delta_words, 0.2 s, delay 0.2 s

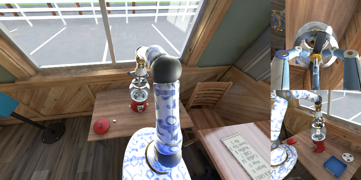R 37 517 547, -1 100 0, 14 0 99, 38, tips 0 -27 132, 24 13 132, -23 14 132. Base. Head -7 49. Camera 883, 0 75 66, 100 0 0

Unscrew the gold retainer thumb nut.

R away 1 cw 50 open 1t500500500i500500500m500500500 B500500500
